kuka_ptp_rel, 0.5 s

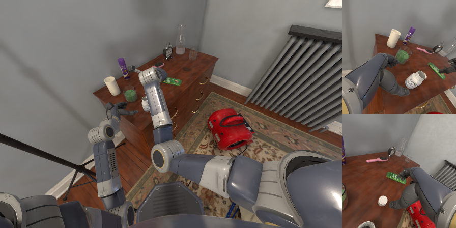R joints -48 59 38 64 -59 -61 45, 690 4 158, 40 10 -91, 83 -47 31, 79, tips 15 0 124, 24 94 126, 6 94 125, -10 40 66, -21 39 59. L joints -52 8 59 111 12 -52 54, 555 162 95, 58 -65 -48, -73 -68 4, 86, tips 15 4 124, 21 -97 126, 4 -97 125, -12 -98 122, -28 -98 105. Torso joints 487. Camera 108 -8 577, 61 -8 -79, -13 -99 0

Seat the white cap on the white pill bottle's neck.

R: PTP_REL {A1 2.09, A2 -1.21, A3 0.72, A4 -2.08, A5 6.66, A6 4.72, A7 -7.63}
R: GRIP(79.0)
L: PTP_REL {A1 0.54, A2 -2.89, A3 -1.24, A4 -6.28, A5 12.40, A6 11.21, A7 -7.60}
L: GRIP(86.2)
